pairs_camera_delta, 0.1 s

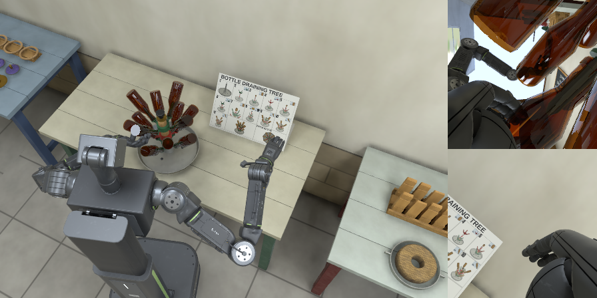R 199 3 1647, 25 4 97, 36 -93 -5, 81, tips 12 -10 103, 17 88 105, 4 89 105, -10 90 103, -24 88 86. L -353 -80 1750, 62 -72 -31, -68 -69 25, 43, tips 12 -12 104, 18 -68 105, 3 -68 105, -11 -69 102, -22 -67 92. Base. Camera 1727, -1 -54 -84

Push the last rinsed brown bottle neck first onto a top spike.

R: position x=+0 y=-1 z=+0 rotation rx=+0.0 ry=+0.0 rz=+0.0 thumb thumb_x=+0 thumb_y=+0 thumb_z=+0 index index_x=+0 index_y=+1 index_z=+0 middle middle_x=+0 middle_y=+0 middle_z=+0 little little_x=+0 little_y=+0 little_z=+0 | L: position x=-1 y=+0 z=+3 rotation rx=-0.2 ry=-0.2 rz=+0.0 grip=-15 thumb thumb_x=+1 thumb_y=-35 thumb_z=-11 index index_x=-1 index_y=+21 index_z=-5 middle middle_x=+0 middle_y=+12 middle_z=-3 ring ring_x=+1 ring_y=+6 ring_z=-1 little little_x=+0 little_y=+2 little_z=+0 | base forward=+0 left=+0 turn_left=+0.0
